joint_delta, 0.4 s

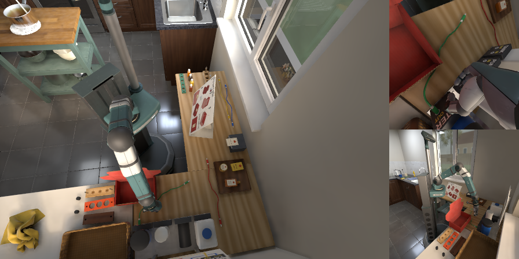R joints 32 52 101 13 -88, 492 -308 871, -17 -60 -78, 58 58 -57, 14, tips 17 27 106, 17 67 108, 6 43 74. Torso joints 736. Base. Camera 661 -209 2037, -23 38 -89, 78 62 6

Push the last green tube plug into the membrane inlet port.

R399455562428774499t500500500i500499500m500500501 B500500500
